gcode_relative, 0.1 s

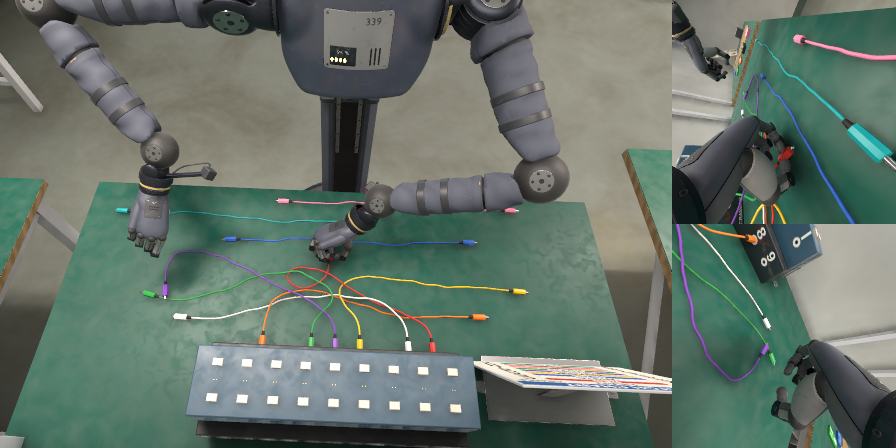R 366 -438 894, 6 -42 -91, 99 15 0, 10, tips 17 29 106, 18 64 108, 6 43 74, -10 40 66, -21 39 60. L 361 -45 799, 43 -4 -90, 8 100 0, 2, tips 18 -35 106, 20 -57 107, 6 -45 62, -10 -43 55, -22 -42 50. Base. Camera 791 -37 1760, -49 1 -87, -2 100 2

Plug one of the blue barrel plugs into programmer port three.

T1 G91 G1 X0.0 Y0.0 Z0.0 A0.0 B0.0 C0.0 S9.8
T2 G91 G1 X-0.7 Y0.8 Z2.5 A0.0 B0.0 C0.0 S0.0
T2 M100 (thumb) -0.9 -1.2 -0.2
T2 M100 (index) -0.4 1.1 -0.2
